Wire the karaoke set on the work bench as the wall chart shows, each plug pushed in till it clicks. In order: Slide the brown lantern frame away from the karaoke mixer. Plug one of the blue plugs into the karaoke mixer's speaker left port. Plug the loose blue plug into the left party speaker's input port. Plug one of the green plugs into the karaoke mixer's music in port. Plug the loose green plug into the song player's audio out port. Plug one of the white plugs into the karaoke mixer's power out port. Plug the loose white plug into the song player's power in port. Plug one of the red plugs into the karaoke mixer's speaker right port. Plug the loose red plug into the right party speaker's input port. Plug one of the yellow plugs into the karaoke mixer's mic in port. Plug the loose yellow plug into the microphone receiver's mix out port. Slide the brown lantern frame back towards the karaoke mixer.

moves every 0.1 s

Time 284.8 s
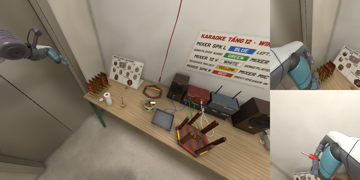C545 R541479387437557553564499577000t525543633i527570635m509556578e642519298 L394570378543582537565500424015t524467633i526417635m509446593e329543239 E500545

hold
hold
L511501501
L523503502
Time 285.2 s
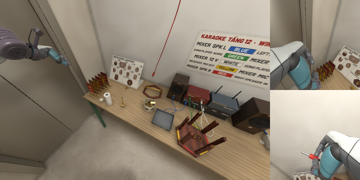C545 R541479387437557553564499577000t525543633i527570635m509556578e642519298 L396570379543582537565500424015t524467633i526417635m509446593e329543240 E500545

R501500500 L537505505
L546506506
L552506507e510503539
L554507507e512502541
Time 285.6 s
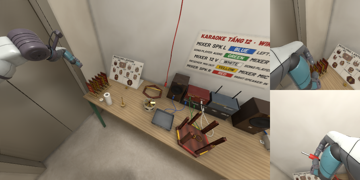C545 R542479387437557553564499577000t525543633i527570635m509556578e642519298 L414573381543582537565500424015t524467633i526417635m509446593e332545252 E500545

L553506507
L554507506500501500500
L554508506
L554507507e521506546
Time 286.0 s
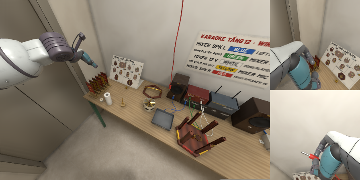C545 R542480387437557553564499577000t525543633i527570635m509556578e642519298 L436575384544582537565500424015t524467633i526417635m509446593e339548271 E500545

L552506507e524504545
L548505506e524504542
L539503504e521504533
L527504503e516503524
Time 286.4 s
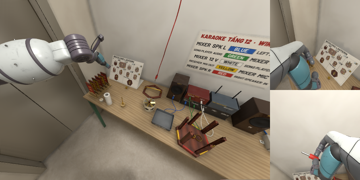C545 R542480387437557553564500577000t525543633i527570635m509556578e642519298 L454578386544582537565500424015t524467633i526417635m509446593e348549287 E500545

L514501502
L504501500
hold
hold
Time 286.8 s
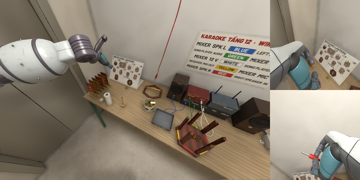C545 R542479387437557553564499577000t525543633i527570635m509556578e642519298 L456578386544582537565500424015t524467633i526417635m509446593e350550290 E500545

hold
hold
hold
L500500501
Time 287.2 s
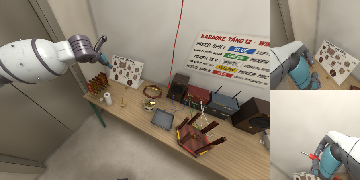C545 R542479387437557553564499577000t525543633i527570635m509556578e642519298 L456578386544582537564500424015t524467633i526417635m509446593e350550290 E500545

Rt503514494i503486492
hold
hold
hold
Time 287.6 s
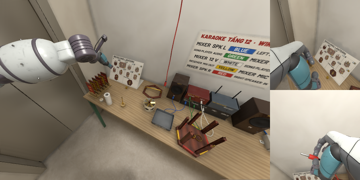C545 R542479387437557553564499577000t525543633i531570635m509556578e642519298 L456578387544582537564500424015t524467633i526417635m509446593e350550290 E500545

B500498496
B499494488
B498488477
B497483466
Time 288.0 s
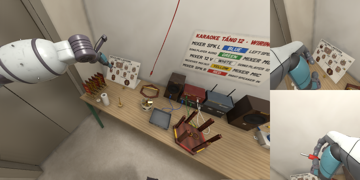C545 R541479387438558553564499577000t525543633i531570635m509556578e641519300 L456578387544582537564500424015t524467633i526417635m509446593e350550288 E500545

B496478456
B495473448
B494469440
L501500499 B493466434
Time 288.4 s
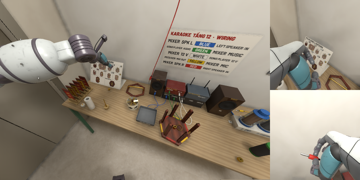C545 R542479387437557553564499577000t525543633i531570635m509556578e638519301 L456578387544582537564500423015t524467633i526417635m509446593e347550286 E500545

B493464428
B492462424
B492461421
B491461421
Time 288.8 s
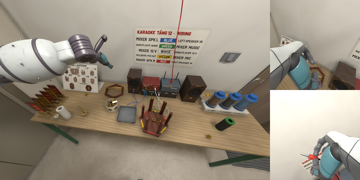C545 R542480387437557553564500577000t524543633i531570635m509556578e638519302 L456578387544582537564500424015t524467633i526417635m509446593e346550286 E500545

B491461422
Rt504514493i499486491 B492462424
B493464428
B493467434
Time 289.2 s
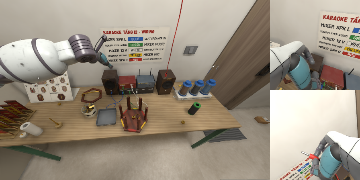C545 R542479387437557553564500577000t525543633i527570635m509556578e638519301 L456578387544582537564500424015t524467633i526417635m509446593e346550287 E500545

B494470440
Rt504514493i503487492 B495474448
B496478456
B497483467
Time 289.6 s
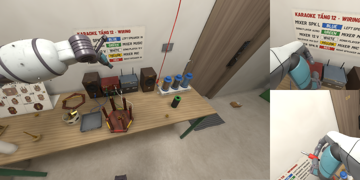C545 R542479387437557553564500577000t526543633i530570635m509556578e639519300 L456578387543582537565500424015t524467633i526417635m509446593e348550288 E500545

B498488477
Ri500486491 B499494488
hold
hold
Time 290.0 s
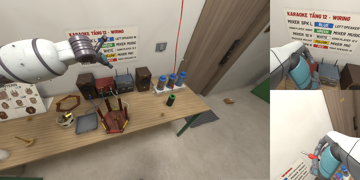C545 R542479387437557553564500577000t526543633i529570635m509556578e642519298 L456578387543582537565500424015t524467633i526417635m509446593e350550290 E500545

hold
hold
hold
hold
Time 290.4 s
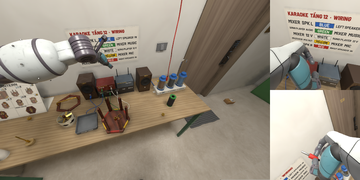C545 R542479387437557553564499577000t526543633i529570635m509556578e642519298 L456578387544582537564500424015t524467633i526417635m509446593e350550290 E500545

hold
hold
hold
hold
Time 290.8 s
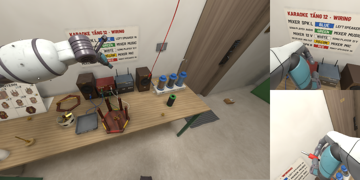C545 R542479387437557553564499577000t526543633i529570635m509556578e642519298 L456578387544582537565500424015t524467633i526417635m509446593e350550290 E500545

hold
hold
hold
hold
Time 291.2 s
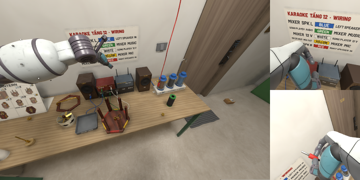C545 R542479387437557553564499577000t526543633i529570635m509556578e642519298 L456578387544582537564500424015t524467633i526417635m509446593e350550290 E500545

R499500500
hold
hold
hold
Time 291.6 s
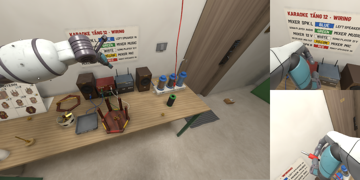C545 R541479387437557553564499577000t526543633i529570635m509556578e642519298 L456578387544582537564500424015t524467633i526417635m509446593e350550290 E500545

hold
hold
hold
hold
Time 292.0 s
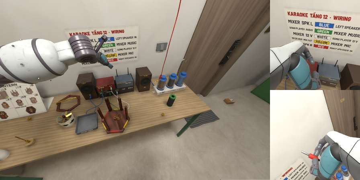C545 R541479387437557553564499577000t526543633i529570635m509556578e642519298 L456578387544582537564500424015t524467633i526417635m509446593e350550290 E500545

hold
hold
hold
hold
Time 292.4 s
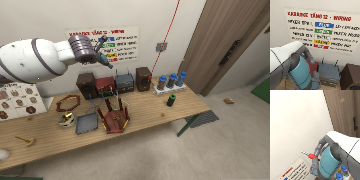C545 R541479387437557553564499577000t526543633i529570635m509556578e642519298 L456578387544582537564500424015t524467633i526417635m509446593e350550290 E500545

hold
hold
hold
hold
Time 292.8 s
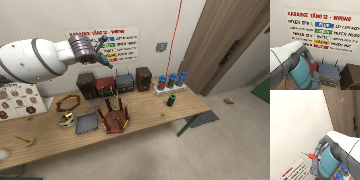C545 R541479387437557553564499577000t526543633i529570635m509556578e642519298 L456578387544582537564500424015t524467633i526417635m509446593e350550290 E500545

hold
hold
hold
hold
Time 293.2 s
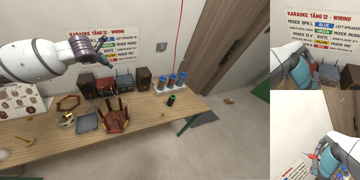C545 R541479387437557553564499577000t526543633i529570635m509556578e642519298 L456578387544582537564500424015t524467633i526417635m509446593e350550290 E500545

hold
hold
hold
hold
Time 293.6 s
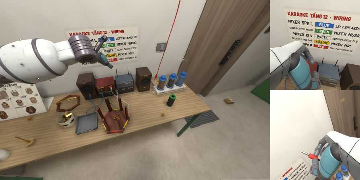C545 R541479387437557553564499577000t526543633i529570635m509556578e642519298 L456578387544582537564500424015t524467633i526417635m509446593e350550290 E500545

hold
hold
hold
hold
